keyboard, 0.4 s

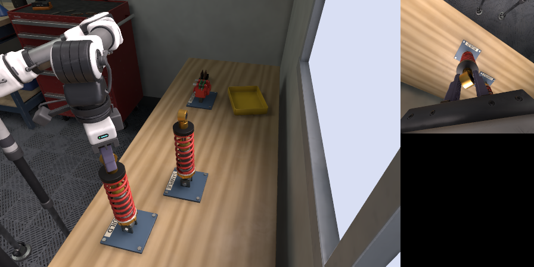R -200 403 403, 0 100 0, -49 0 87, 28. Base. Camera 678, 0 63 77, 100 0 0

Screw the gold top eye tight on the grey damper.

> e30 x28
